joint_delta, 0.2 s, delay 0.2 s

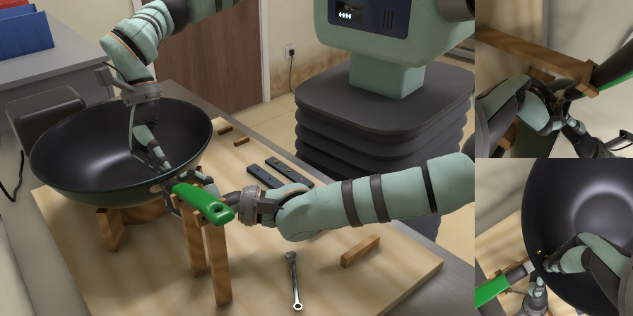R joints 72 37 -56 76 107 -83 153, 576 -21 1017, 1 88 -47, 26 -45 -85, 0, tips 10 38 105, 18 39 104, 4 40 106. L joints 53 35 -72 78 -106 -29 -19, 575 -3 1006, 28 -71 64, -64 36 68, 4, tips 16 -27 91, 16 -51 92, 5 -37 54. Torso joints 301. Base. Camera 832 484 1397, -52 -65 -56, -75 66 -7

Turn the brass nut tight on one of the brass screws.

R500499500499500500500500t503500500i499503501m500501499 L689588296568479575954502t499501500i499498500m500501506 B500500500
